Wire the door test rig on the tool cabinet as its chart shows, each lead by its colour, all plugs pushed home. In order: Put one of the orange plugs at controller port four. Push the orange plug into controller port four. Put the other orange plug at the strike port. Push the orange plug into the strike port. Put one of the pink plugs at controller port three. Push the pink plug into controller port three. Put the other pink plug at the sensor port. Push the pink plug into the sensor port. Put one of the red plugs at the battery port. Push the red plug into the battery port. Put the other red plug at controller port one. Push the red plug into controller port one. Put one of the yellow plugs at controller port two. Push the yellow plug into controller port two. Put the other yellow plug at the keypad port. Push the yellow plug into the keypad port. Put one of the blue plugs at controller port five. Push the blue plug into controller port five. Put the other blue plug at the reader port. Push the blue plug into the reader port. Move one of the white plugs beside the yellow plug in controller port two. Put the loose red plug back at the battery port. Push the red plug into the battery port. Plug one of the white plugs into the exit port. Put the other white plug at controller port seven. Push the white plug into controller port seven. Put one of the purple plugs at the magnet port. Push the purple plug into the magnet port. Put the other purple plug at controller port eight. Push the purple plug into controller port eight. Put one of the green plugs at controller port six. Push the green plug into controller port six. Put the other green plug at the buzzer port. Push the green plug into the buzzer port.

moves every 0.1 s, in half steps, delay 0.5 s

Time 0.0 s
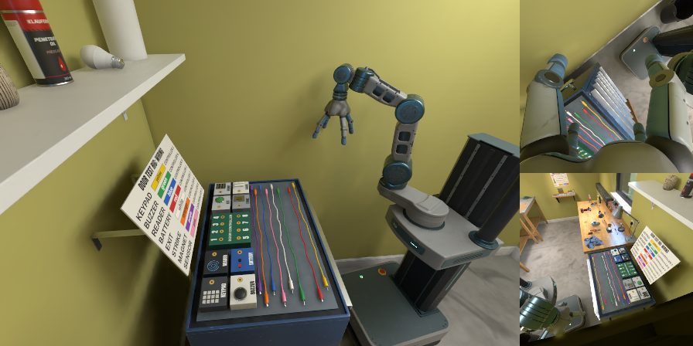C533 R585615508500600500525500403160t500407658i593500658m500593658r407500658e644576476

hold
B505500500
B517500500
B532500500
B544500500
B551500500
B552500499
B547500499
B537500500
B523500500
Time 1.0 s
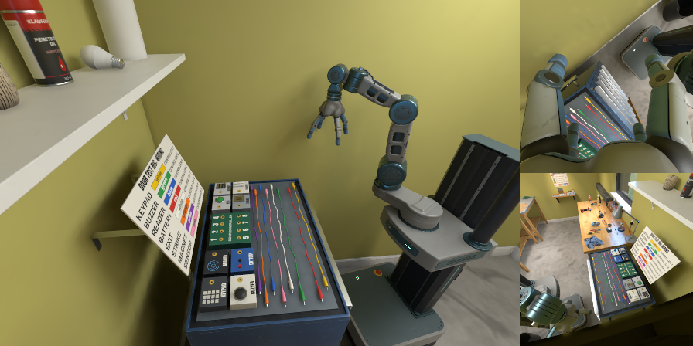C533 R575615505500600500525500403160t500407658i593500658m500593658r407500658e637576474

hold
hold
hold
hold
Rt500503500i500500499m500500499r500500499
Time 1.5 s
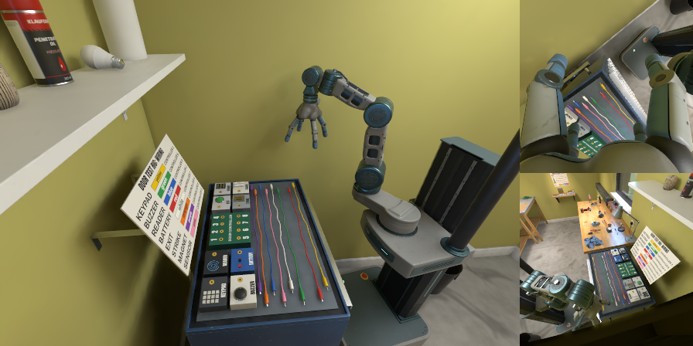C533 R551615499500600500525500403160t500407658i593500658m500593658r407500658e612576468

Rt500510502i496500501m500496501r504500501
Rt500534507i481500506m500481506r519500506
R500500500t500534505i481500505m500481505r519500505
Rt500534503i481500505m500481505r519500505
Rt500533497i481500503m500481503r519500503
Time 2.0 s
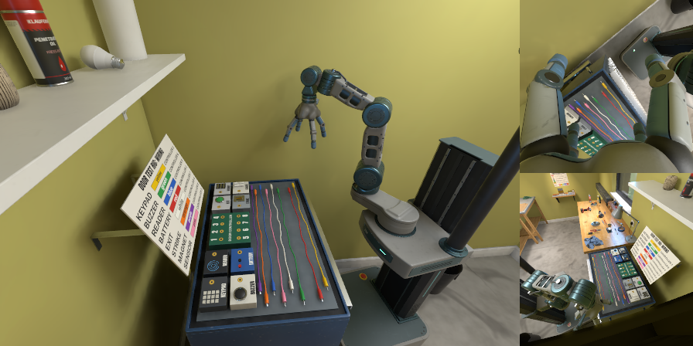C533 R550615499500600500524500403160t500407658i593500658m500593658r407500658e610576467

Rt500531495i481500502m500481502r519500502
Rt500527494i481500501m500481501r519500501
Ri481500500m500481500r519500500
Ri481500499m500481499r519500499
Ri481500498m500481498r519500498
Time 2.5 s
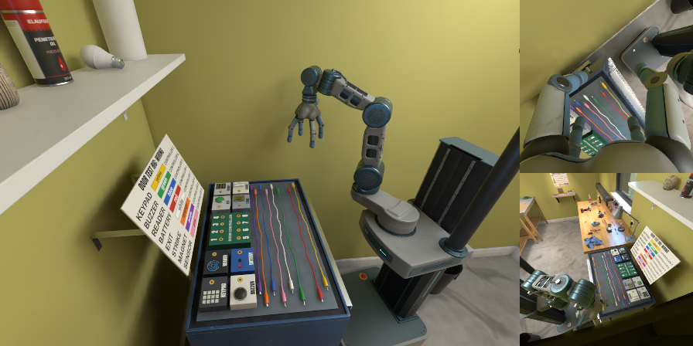C533 R551615499500600500524500403106t500448664i573500663m500573663r427500663e610576467

Ri481500497m500481497r519500497
Ri482500496m500482496r518500496
R493506498500504500500i483500494m500483494r517500494
R483518492500510500500
R467536484500518500500i493500497m500493497r507500497
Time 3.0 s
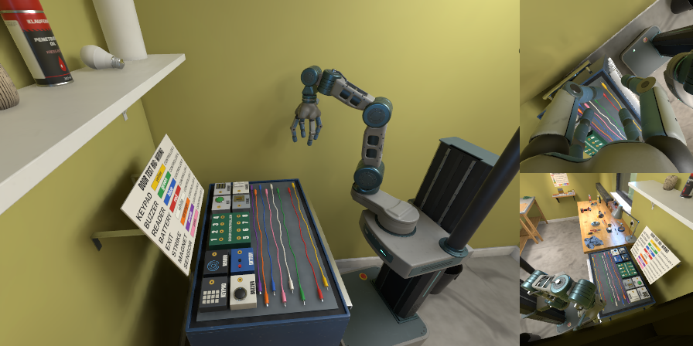C533 R551615499500600500524500403046t500480657i545500664m500545664r455500664e610576467

R448556477500528500500
R434570471500536500500
R427578469500540500500
R424580467500540500500
R424580467501540502500
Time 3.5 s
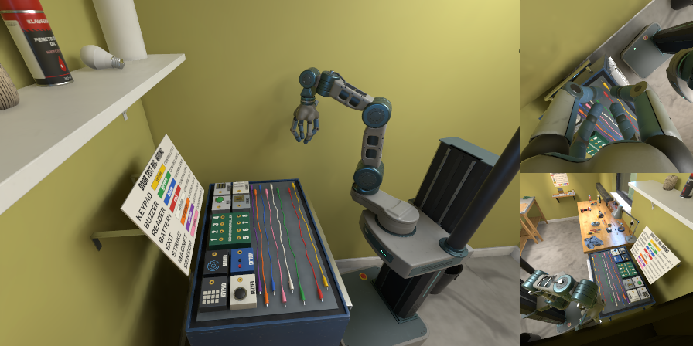C533 R548617498500600500520500402022t500480657i521500658m500521658r479500658e609576467

R420574466501542504500
R417564463502542506500
R410548459502540508500
R403532457501542512500
R399524458502540514500
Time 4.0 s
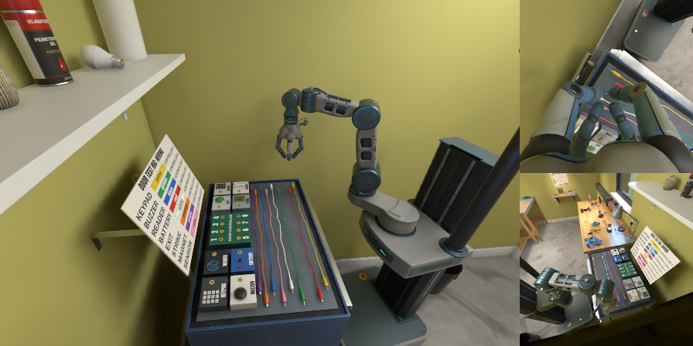C533 R530637490501600500486500401021t500480657i520500657m500520657r480500657e598577465

R399524458500538515500
R410528461497532511500
R432532471495522505500
R456530483495512504500
R477522492
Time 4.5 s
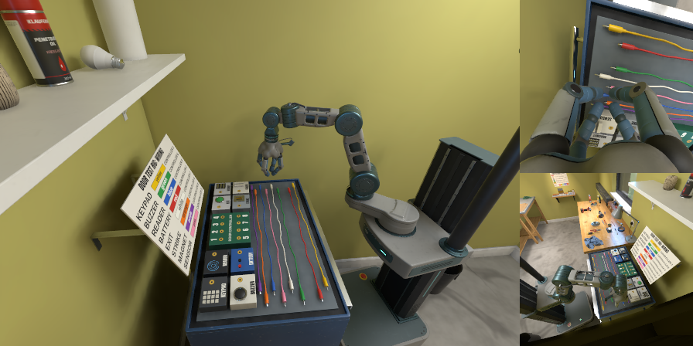C533 R507651479495600501450499413021t500480657i520500657m500520657r481500657e581581461

R493512498
hold
hold
R500498500500500500500
hold
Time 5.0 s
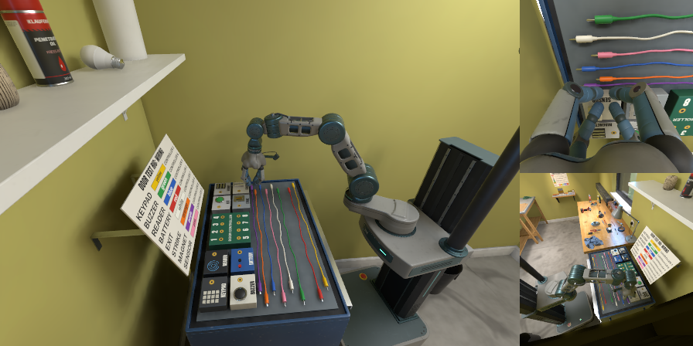C533 R489658471490600500433493426021t500480657i520500657m500520657r481500657e566588458

R500500500
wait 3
R506510500499500502500
R515520502499498504500
R526532503500496506500e532484512
R528538503500496506500
R519534503499498504500
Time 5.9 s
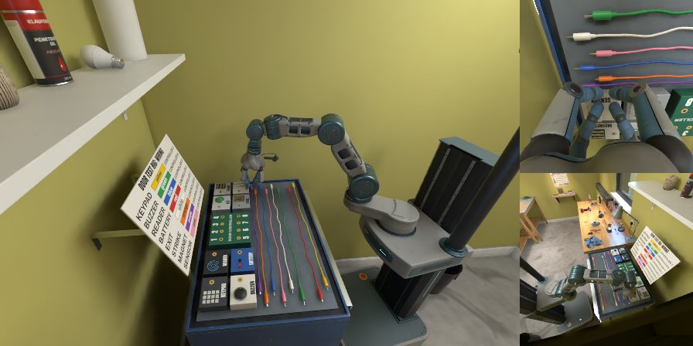C533 R488659471490599500433493426021t500480657i520500657m500519657r481500657e566589458

R508526500499498502500
R502518499
R499512502
hold
hold
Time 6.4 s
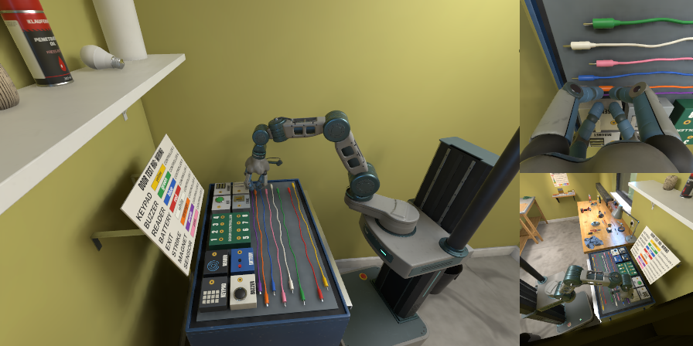C533 R493666472486599499435490425021t500480657i520500657m500519657r481500657e571586460

hold
hold
hold
R499502498t500504500i495500500m500495500r505500500
R500504500
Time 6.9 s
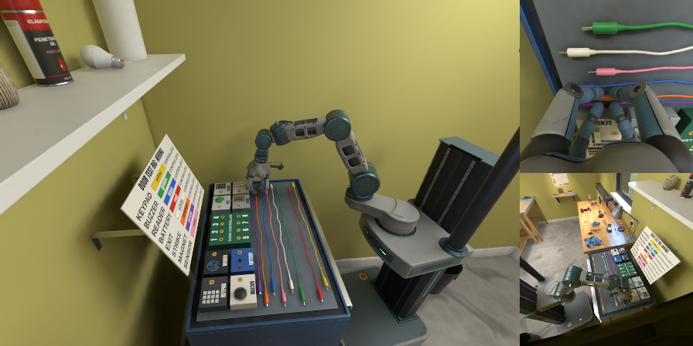C533 R493670472485599498436489424020t500481657i520500657m500519657r481500657e571586461

R500504500t500504500m500495500
Rt500504500i495500500m500495500r505500500
Rt500504500i501500500m500501500r499500500
Rt500505498i491500496m500491496r509500496
Rt500505497i490500495m500490495r510500495
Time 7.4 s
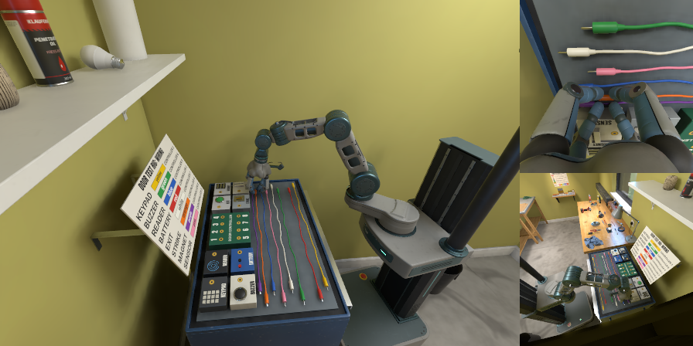C533 R493670472485599498436489424019t500481657i519500657m500519657r481500657e571586461

hold
Rt500504498m500491496r509500496
R502500499t500505498i491500496m500490496r510500496
R500498500t500506497i490500495m500489495r511500495
R500496500i488500494m500488494r512500494
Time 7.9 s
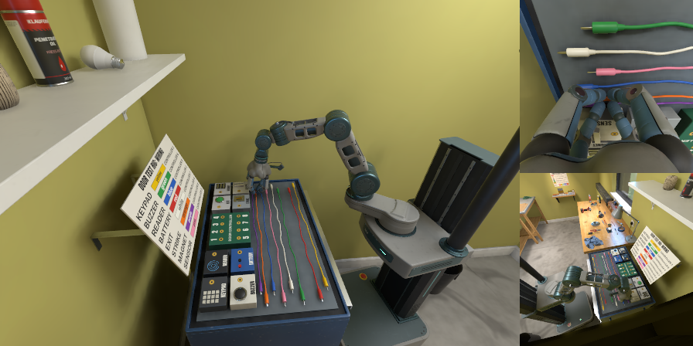C533 R493670472485599498436489424010t500486658i515500657m500515658r485500658e571586461

Rt500507496i487500493m500487493r513500493
Rt500508496i486500493m500485492r514500492
Rt500509495i485500492m500484491r515500491
Rt500510495i484500491m500483490r517500491
Rt500510494i483500490m500482489r518500490
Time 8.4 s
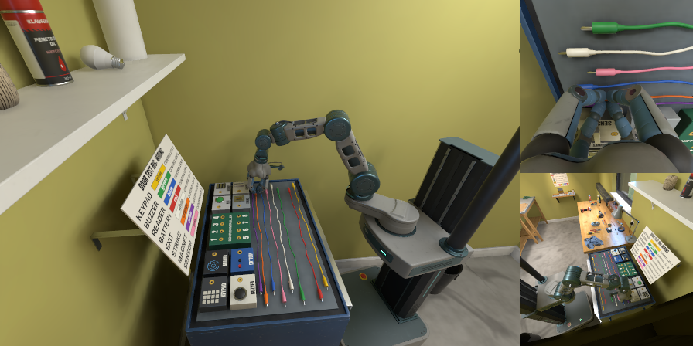C533 R493670472485599498436489424007t500487657i513500657m500513657r487500657e571586461

Rt500511494i481500489m500481489r519500489
Rt500512493i480500488m500480488r520500488
R500496500t500513493i479500488m500479487r521500487
R502490499501500502500i478500486m500478486r522500486
R501474496501504504500t500514492i477500486m500476485r523500485
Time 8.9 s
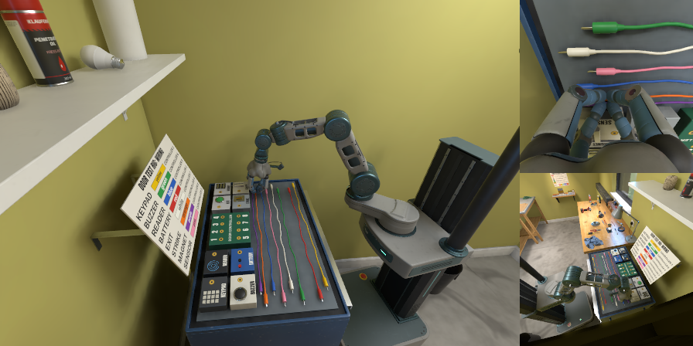C533 R493670472485599498436489424006t500487657i513500657m500513657r487500657e572586461

R499452490502512508500t500515491i476500484m500475484r524500484
R489434476499530513500t500516491i475500484m500474483r525500484
R474426458495552518500t500516490i474500483m500473482r526500483
R457428442488568522500t500517490i473500482m500472481r527500482
R447440430480578524500t500518489i472500481m500471480r528500481
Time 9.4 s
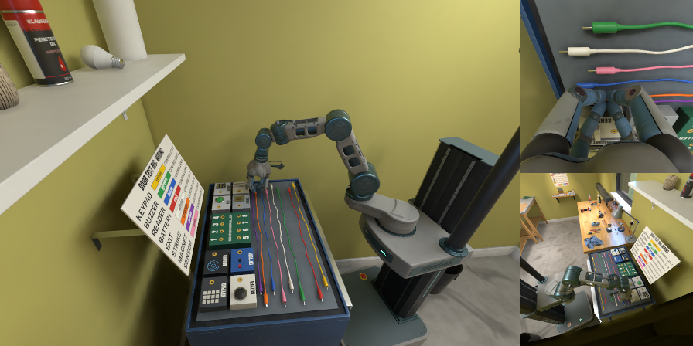C533 R493668472484599499435488425006t500487657i512500657m500513657r487500657e572586460

R443456429470582525500i471500480r529500480
R440468427462582527500t500519488i470500479m500469478r530500479
R441478429456580529500t500520487i469500478m500468477r531500478
R442482427452576530500i468500477r532500477
R442492425452564536500t500521486i467500476m500467475r533500476
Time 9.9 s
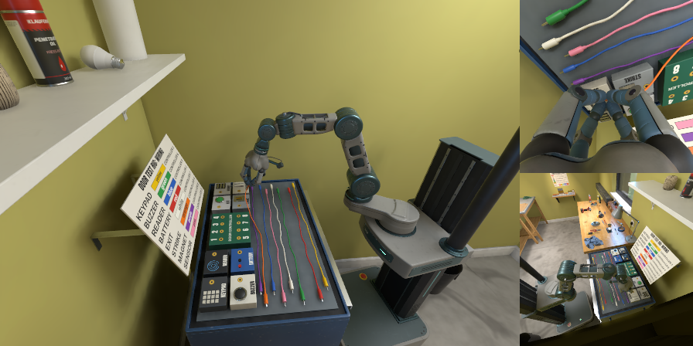C533 R487651462470595503413474458006t500487657i512500657m500513657r487500657e578581453

R439506422455550546500t500522486i466500475m500466474r534500475e510496485
R443526424461532554500t500523485i466500474m500465473r535500474e508498485
R452544432473518559500i465500473m500464472r536500473e495504481
R472554445484508552500t500524484i464500472m500463471r537500471
R495552468491502536500i463500471m500462470
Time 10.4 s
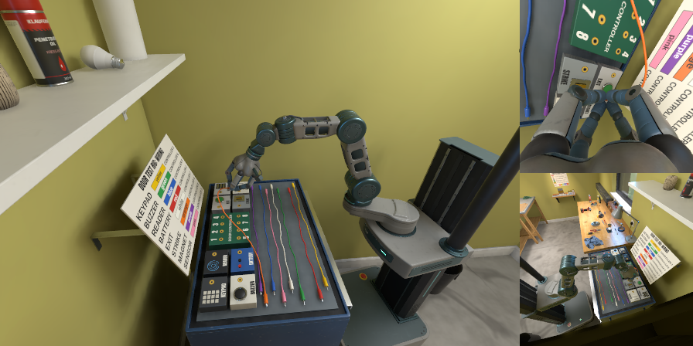C533 R471644442448585498421452538006t500487656i512500657m500513657r487500657e577581445

R509540487497500518500t500525483i462500470m500461469r538500469
R510526499t500523485i464500473m500464472r536500472
R506516498501498502500t500519488i470500479m500469478r531500478
hold
R502502501
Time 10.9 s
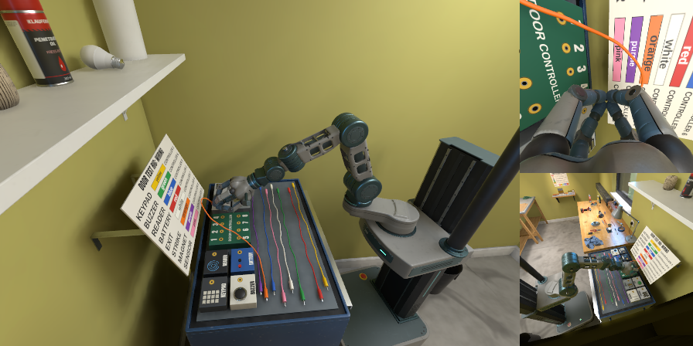C533 R458652424416553493457440567006t500488656i512500657m500513657r487500657e576581439

hold
hold
hold
R506510500
R512520499
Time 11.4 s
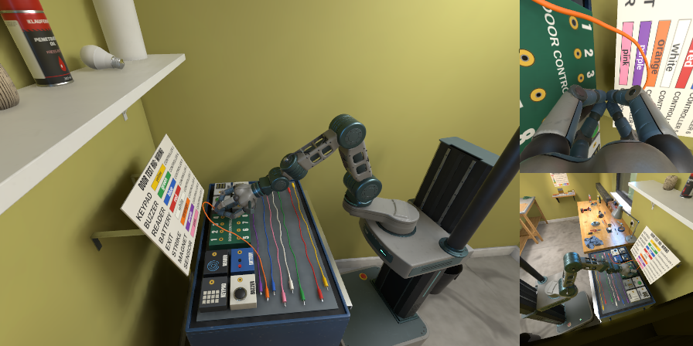C533 R459657424413548492460438567006t500488656i512500657m500513657r487500657e573582438

R510520499
R508514500
R506508500
R504506501
hold
R500502500
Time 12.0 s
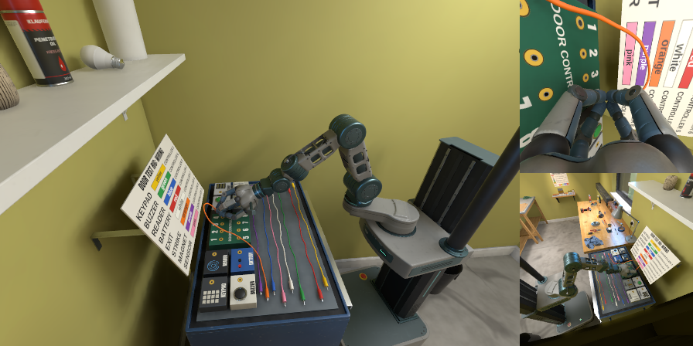C533 R461659424413548492460438567006t500488656i512500657m500513657r487500657e573582438

hold
hold
Rt500492500i481500489m500480488r493500500
Rt500489500
Rt500488499
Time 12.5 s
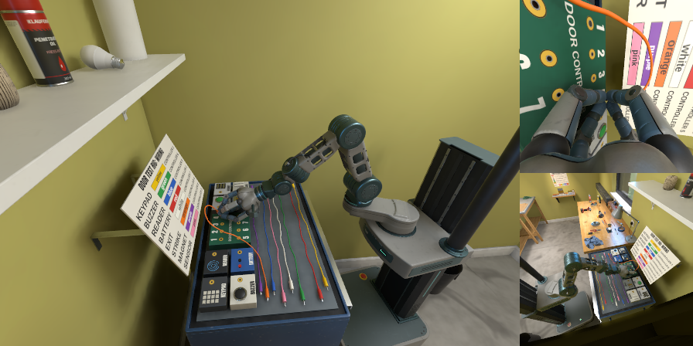C533 R462661424413548492460438567006t500488656i512500657m500513657r487500657e573583438

Rt500495501r494500501
Rt500503500r499500500
Rt500510501r502500500
Rt500505500
hold
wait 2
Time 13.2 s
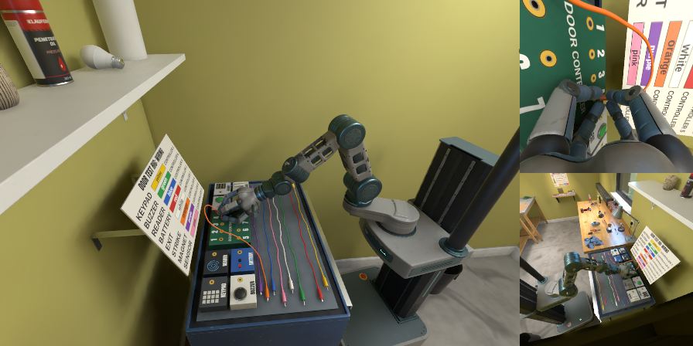C533 R462661424413548492459438567016t500477655i512500657m500513657r481500657e573583438

hold
R502500501499500498500
R506500500
R511498501501500496500
R513496501501500496500
R513496501501500496500
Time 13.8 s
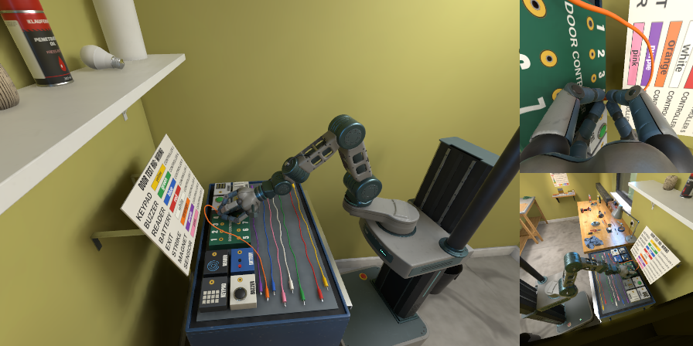C533 R462661424413548492459438567010t500483656i512500657m500513657r483500657e573583438

R513496503501500496500
R513498501501500496500
R508500500499500496500
R504500499
hold
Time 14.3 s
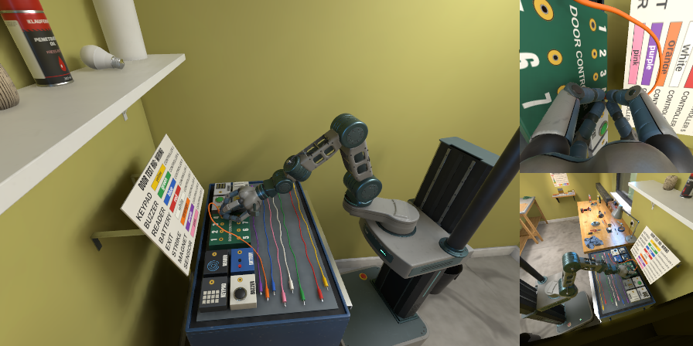C533 R464661424414551492458439567010t500483656i512500657m500513657r483500657e575582438

hold
hold
hold
hold
Rt500507501r507500500
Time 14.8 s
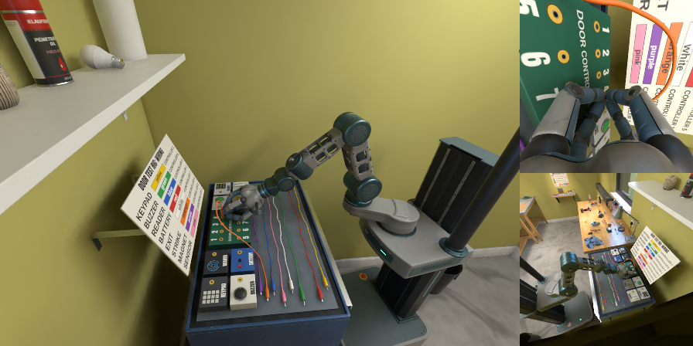C533 R467660424416553492456440567010t500483656i512500657m500513657r483500657e577581439

hold
Rr507500500
hold
hold
hold
hold
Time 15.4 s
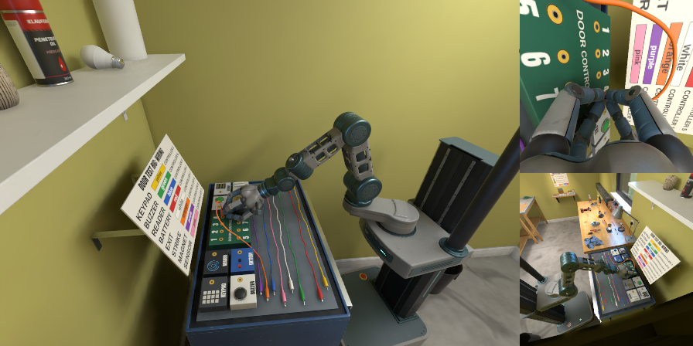C533 R467660424416553492456440567009t500484657i512500657m500513657r484500657e577581439

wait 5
R500502500
R500504500
hold
R500506500
R500508500
hold
R501508502
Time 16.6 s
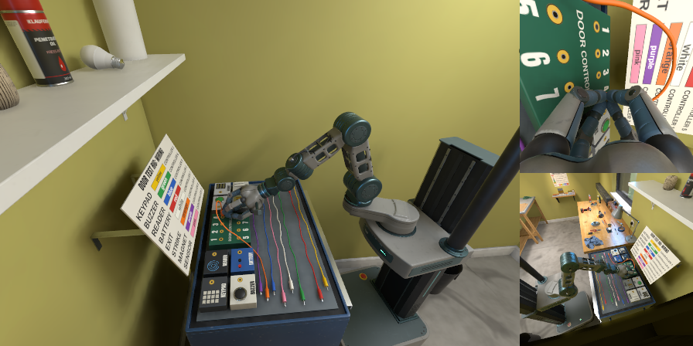C533 R467660424416553492456440567005t500489658i512500657m500512657r488500658e577581439

R500510500
R500512500
R500512500
hold
hold
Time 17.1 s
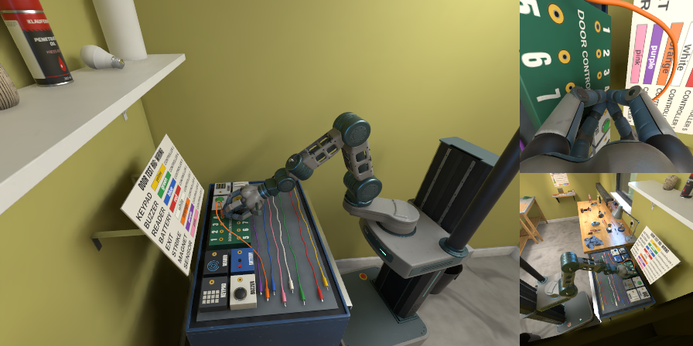C533 R467661424415553492457440567005t500489658i512500657m500512657r488500658e577581439

hold
hold
hold
hold
Rt500501500i490500495m500490495r501500500
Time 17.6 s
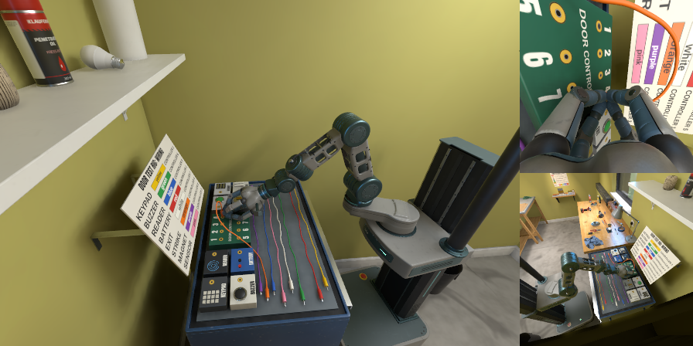C533 R467662424415552492457440567005t500489658i512500657m500512657r488500658e576581439

Rt500501500i500500499m500500499r501500500
Rt500498500i502500500m500502500r498500500
Rt500496500i505500500m500505500r496500500
Rt500489499i510500500m500511500r489500499
Rt500487499i510500500m500510500r485500499
Rt500487500r485500499
Rt500489500r486500499
Rt500491501r488500500
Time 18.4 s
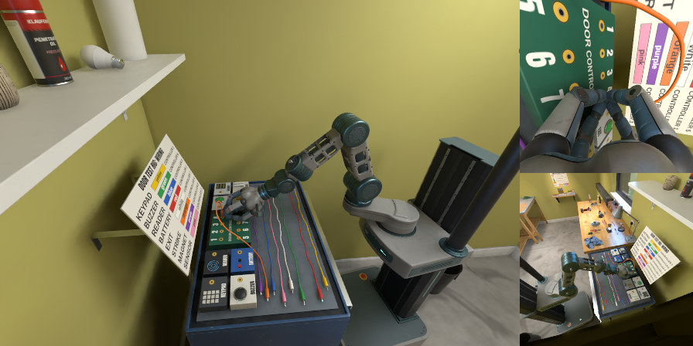C533 R467662424416553492456440567007t500487658i514500657m500514657r487500658e576581439

Rt500494502i499500500m500499500r492500502
Rt500503500i491500496m500491496r505500500
Rt500512496i478500489m500478489r519500494
Rt500521490i468500480m500468480r531500484
Rt500516492i476500485m500476485r525500486
